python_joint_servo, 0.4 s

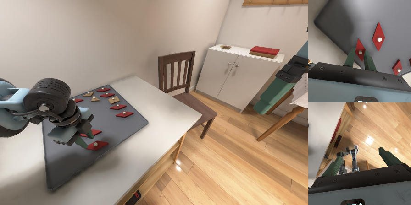R joints 152 58 -77 117 -58 114 -113, 386 -277 276, 0 0 -100, 0 -100 0, 110. L joints 127 59 -89 126 -87 92 -33, 427 253 59, 0 0 -100, 99 -17 0, 27. Torso joints 291. Base. Head 0 41. Camera 233 1 419, 75 1 -66, 1 -100 0
right.servo_j([2.651, 1.018, -1.345, 2.044, -1.016, 1.991, -1.964])
right.gripper.move(0.110)
left.servo_j([2.221, 1.033, -1.559, 2.198, -1.517, 1.606, -0.572])
left.gripper.move(0.027)
torso.move(0.291)
base.move(0.000, 0.000, 0.000)
head.move(0.009, 0.718)

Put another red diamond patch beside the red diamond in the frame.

left.servo_j([2.195, 0.988, -1.566, 2.186, -1.547, 1.584, -0.540])
